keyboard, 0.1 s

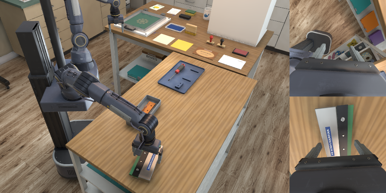R 17 958 661, 0 100 0, -93 0 36, 109. L -206 845 1695, 0 100 1, 98 0 20, 80. Camera 996, 0 66 75, 100 -1 0

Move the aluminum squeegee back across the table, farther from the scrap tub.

R> a4 r13 w2
